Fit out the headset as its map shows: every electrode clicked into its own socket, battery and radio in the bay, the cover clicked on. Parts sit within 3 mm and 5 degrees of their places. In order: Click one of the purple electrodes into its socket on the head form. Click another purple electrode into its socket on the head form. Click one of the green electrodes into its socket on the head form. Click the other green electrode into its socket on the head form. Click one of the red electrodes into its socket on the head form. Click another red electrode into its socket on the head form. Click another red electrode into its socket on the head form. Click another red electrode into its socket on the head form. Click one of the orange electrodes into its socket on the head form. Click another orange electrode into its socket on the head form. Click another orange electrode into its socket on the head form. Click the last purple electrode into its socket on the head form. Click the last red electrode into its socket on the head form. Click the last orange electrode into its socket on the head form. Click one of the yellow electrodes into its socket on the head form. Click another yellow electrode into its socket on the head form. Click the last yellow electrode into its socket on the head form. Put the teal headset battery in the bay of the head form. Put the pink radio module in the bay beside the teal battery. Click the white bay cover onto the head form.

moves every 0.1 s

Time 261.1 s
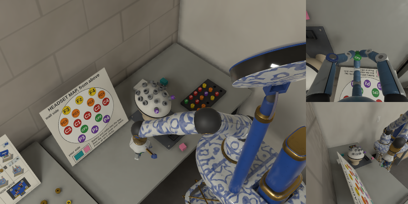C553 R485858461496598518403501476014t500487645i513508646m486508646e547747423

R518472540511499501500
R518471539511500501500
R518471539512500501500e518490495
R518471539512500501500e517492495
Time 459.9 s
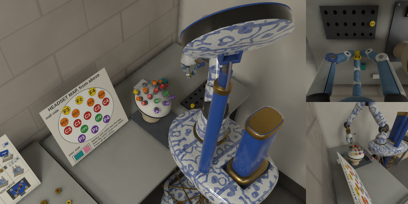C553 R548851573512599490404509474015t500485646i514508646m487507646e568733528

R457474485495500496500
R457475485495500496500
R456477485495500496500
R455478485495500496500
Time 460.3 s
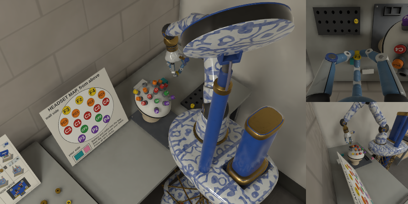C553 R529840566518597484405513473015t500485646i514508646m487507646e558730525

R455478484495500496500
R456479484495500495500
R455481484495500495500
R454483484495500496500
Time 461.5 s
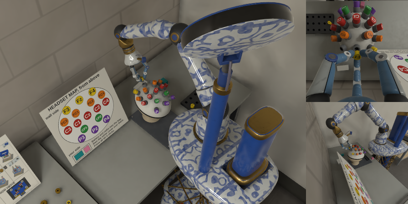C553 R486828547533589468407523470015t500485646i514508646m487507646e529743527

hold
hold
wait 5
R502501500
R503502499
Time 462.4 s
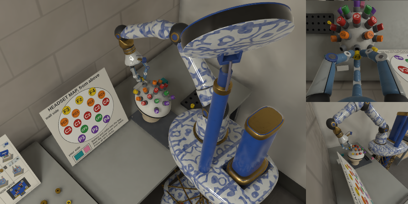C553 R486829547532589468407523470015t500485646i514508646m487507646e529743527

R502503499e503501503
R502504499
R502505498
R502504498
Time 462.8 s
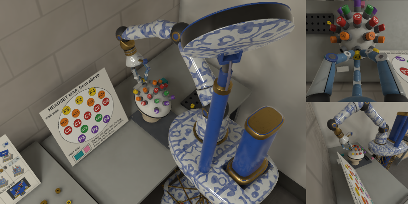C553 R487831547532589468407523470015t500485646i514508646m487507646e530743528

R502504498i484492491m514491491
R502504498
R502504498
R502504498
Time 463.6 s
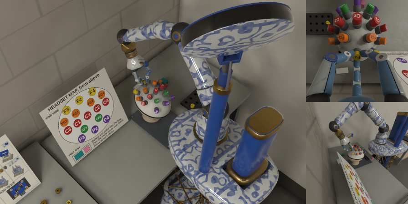C553 R488833546532589468407523470015t500485646i514508645m487507645e531743528

R504510497i485492492m514491492
R500500500500500500500t500511495i485491492m515492492
hold
hold
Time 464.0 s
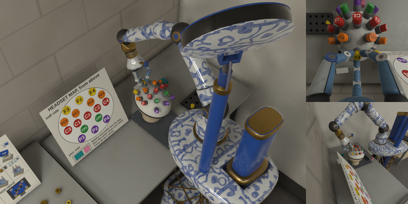C553 R488833546532589469407523470015t500485646i514508645m487507645e531743528

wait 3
R500499500
R499498500
R499498500
hold
hold
R500498500500500499500t500506497i492496496m508495496
R500498500500501499500t500501500i499500500m501500500
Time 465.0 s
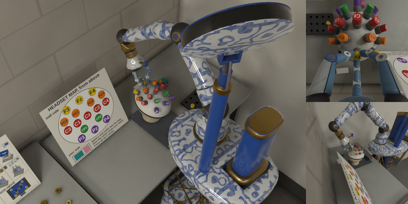C553 R488833546533589468408524470016t500484646i514508646m486508646e530743528

Rt500499500i501500500m499500500
R499498500501501500500t500498500i501501500m499501500
R497493502t500498499i502501499m499501499
R497487505t500498499m499501499
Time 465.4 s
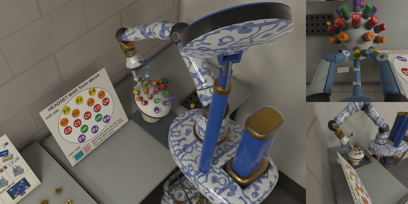C553 R487831546533589469407524472020t500482646i516509646m484509646e530743528

R503484510502500502500t500498500i502501500m498501500
R512483514505500505500t500498501i502501501
R528487517506500507500t500498501m498501501
R542495517507499508500
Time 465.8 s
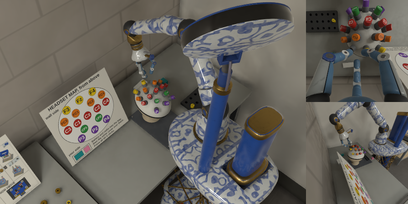C553 R493825552527593474406520473025t500480646i518510646m483510646e537736525

R549505514507499508500t500499500i501500500m499501500
R550512509506499507500m499501500
R549519505506500505500
R547524502505500505500
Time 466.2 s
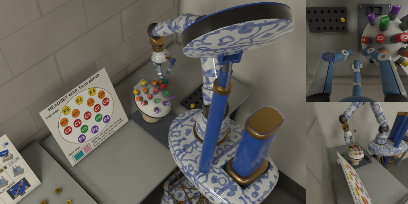C553 R517832556516598485404512474027t500479646i518510646m481511646e552726518

R545527499505499505500
R543530496505500504500
R540532493504500504500
R539535492504499504500
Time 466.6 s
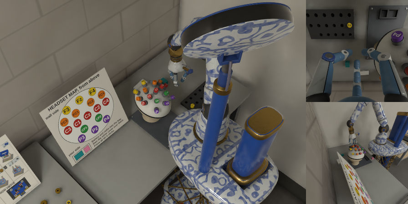C553 R535846554509599491404507473027t500479646i519510646m481511646e560724516

R536537491504500504500
R534539489504500504500
R531541488504500503500
R527541488503500503500
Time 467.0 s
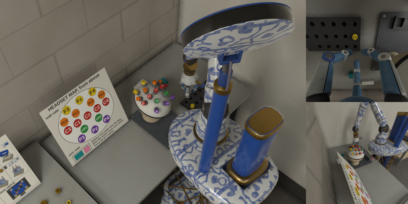C553 R549865550503600497404502474027t500479646i519510646m481511646e565727522

R520538489503500503500
R514533491503500502500
R508524494
R504515498
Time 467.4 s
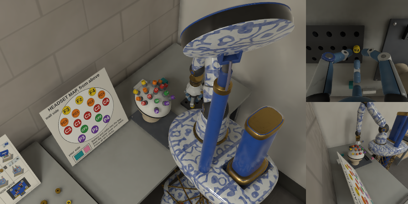C553 R554878546500600499404500473027t500479646i519510646m481511646e562735531

R501507500
hold
hold
hold
hold
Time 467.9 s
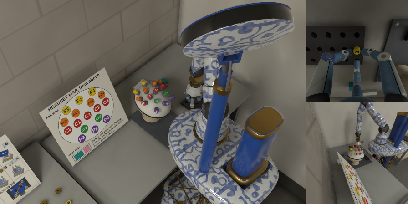C553 R554879546501600500404500474027t500479646i519510646m481511646e560737532

R500506501
R501513501501499500500
R500515501
R500513500
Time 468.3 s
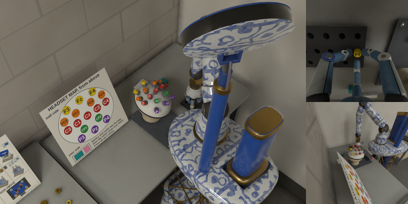C553 R554883547500600500404501473027t500479646i519510646m481511646e557740536

R501508500
R500503500
hold
hold
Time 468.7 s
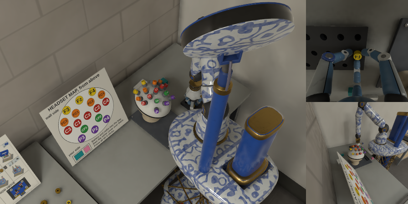C553 R554886547501600500404501473027t500479646i519510646m481511646e555742537

R500499500500501500500t500502500i498499500m502499500
R500499500500502500500t500504500i496498500m504498500
Rt500504500m504498500
Rt500504500i496498500m504497500
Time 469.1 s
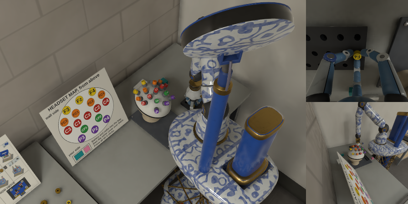C553 R554886547501600500403501474020t500482646i516509646m484509647e555742537

Rt500504500i496498500m504497500
Rt500502499i497498498m503498498
Rt500506497i491495495m509495495
R500501500500499500500t500511494i486492491m515492491
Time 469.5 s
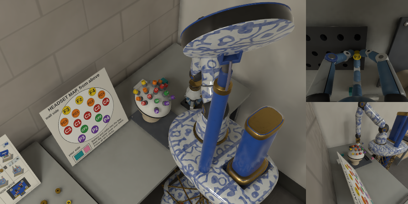C553 R554886547501600500403501474016t500484646i514508646m486508646e555742537

Rt500512494i485491491m516491491
R500500500500499500500m515492491
R500498500500498500500
R500493500i485492492
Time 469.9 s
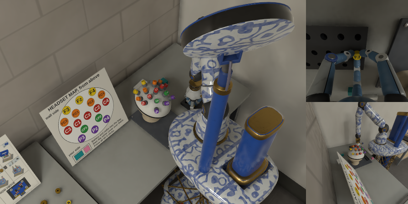C553 R554885547501600500404501472015t500484646i514507646m487508646e555742537

R500486500m514492492
R497474500497500501500
R494464502494500501500
R488461508490500501500
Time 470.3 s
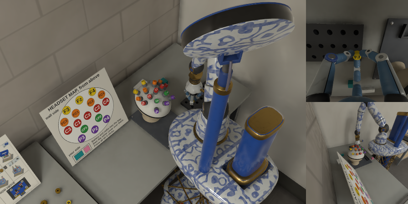C553 R553872547500600495404499472015t500484646i514508646m487508646e566734530

R479462512486500502500
R472464516484501503500
R468467517484501503500
R465469517484500503500
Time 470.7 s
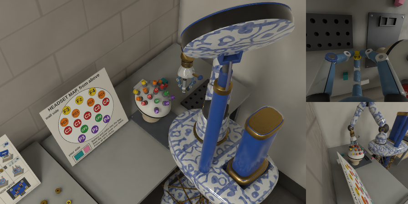C553 R541857553497596473404490474015t500484646i514508646m487508646e575734529

R464471518484500503500
R462473517484501503500
R461474516484500503500
R459476514485500502500
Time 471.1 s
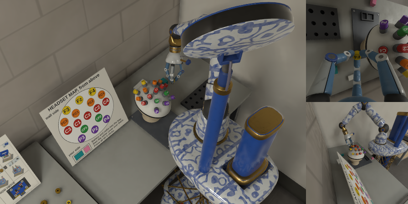C553 R524844560494587452404481478015t500484646i514508646m487508646e571742537

R458477512485501502500
R456479509485501502500
R456482505485500502500
R462489500486500502500
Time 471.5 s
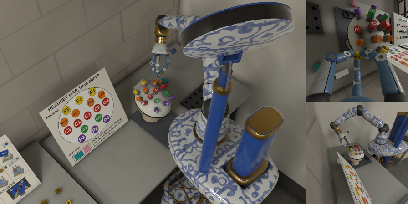C553 R506835563492575434405474483015t500484646i514508646m487508646e560755546

R470495495488501502500
R483501493492501502500
R493505493496500501500
hold
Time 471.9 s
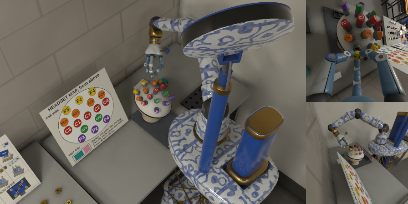C553 R500835561490568427405471486015t500484646i514508646m487508646e554762549

hold
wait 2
R500500499
hold
R500500500
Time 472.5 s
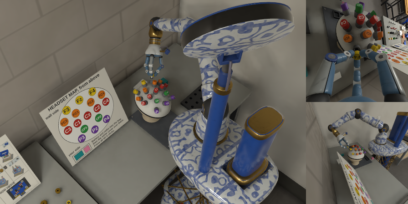C553 R500835560490568427405471486015t500484646i514508646m487508646e554762549

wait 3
R500501500
R501502499
R501503498
R500503497
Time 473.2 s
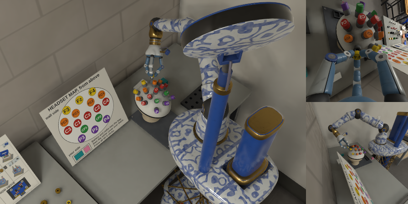C553 R500836560490568427405471486015t500484646i514508646m487508646e555762549

R499503496
R500503496
R500503496
R499503496
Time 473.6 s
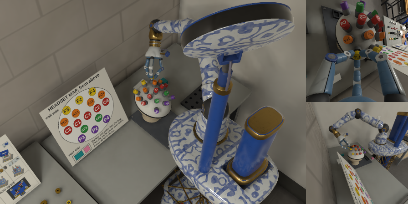C553 R500838558490568427405471486015t500484646i514508646m487508646e555762549

R499503496
R500503496
R500503497
R499503496
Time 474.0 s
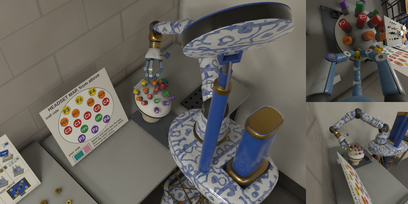C553 R499839557490568427405471486015t500485646i514508646m487508646e555762549

R499505495
R499506494
R499507493
R500500500
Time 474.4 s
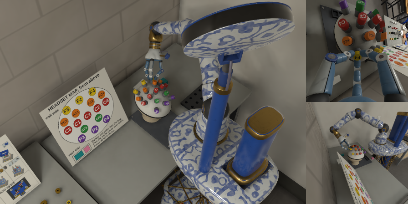C553 R499839557490568427405471486015t500485645i514508645m487508645e555761549

hold
hold
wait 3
R499500500
R500499501
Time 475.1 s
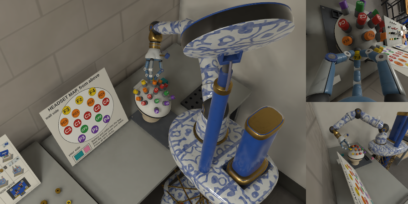C553 R499839557490568427405471486015t500485645i514508646m487508646e555762549

R500499501
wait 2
Rt500506497i492496496m508496496
R500499501500501499500t500501500i499500500m501500500
Rt500499500i501500500m499500500
R500499501500501499500t500498500i501501500m499501500
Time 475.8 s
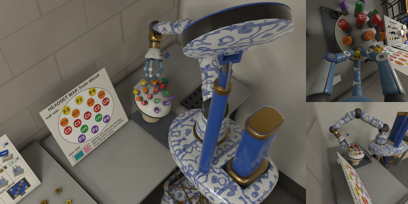C553 R499839557490568427405472487018t500483646i515509646m486509646e555762549

R500495505t500498499i501501499m498501499
R501490511501500500500t500498499i501501499
R503486517504496501500t500499500m498501500
R504485522507491503500t500498501i502501501m498501501
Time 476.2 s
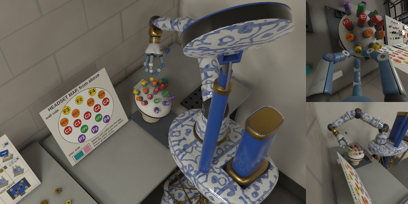C553 R500834563492571430406472482022t500481646i517510646m484510646e554761549

R505491523509488504500t500498501i502501501m498501501
R507501523510487504500
R509512521511486504500
R510520519511486505500t500499500m499500500
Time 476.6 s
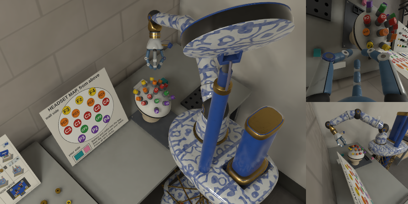C553 R504836573500581441413470460026t500479646i518510646m482511646e551763549

R510525516511486505500
R510528513512486504500
R510528512512486504500
R510528512511487505500
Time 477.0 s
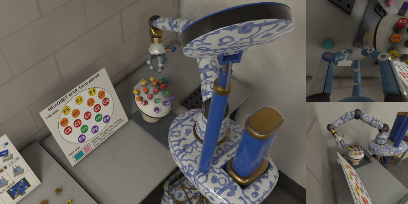C553 R508847579505588453424473440027t500479646i518510646m482510646e553763549

R510528512511487505500
R510527511512486505500
R509526511512486505500
R509525511512487505500
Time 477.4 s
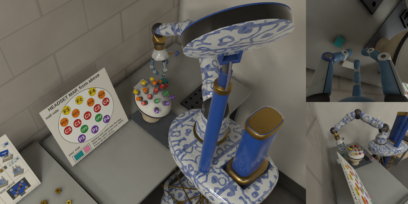C553 R513861585506596472443480420027t500479646i518510646m482510646e556763550

R509525511512487505500
R509524511512487505500
R508524511511487505500
R507523510511487504500
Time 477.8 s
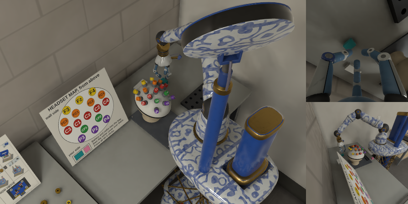C553 R516873591503599489461491408027t500479646i518510646m482510646e560763550

R506520508510489504500
R505517505508491504500
R503514502505494502500
R501510501503497501500
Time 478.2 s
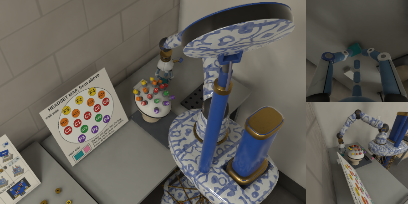C553 R518880593500600499473499404027t500479646i518510646m482510646e562764551

Re502502501
R500501500
hold
hold
hold
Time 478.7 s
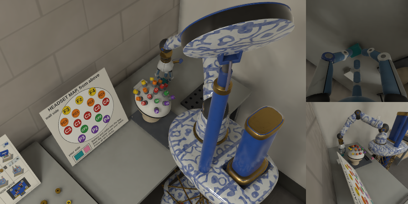C553 R518881593499600500473500404027t500479646i518510646m482510646e562765551

hold
hold
R500500500500501500500t500494500i506503500m495503500
Rt500489500i510506500m490506500
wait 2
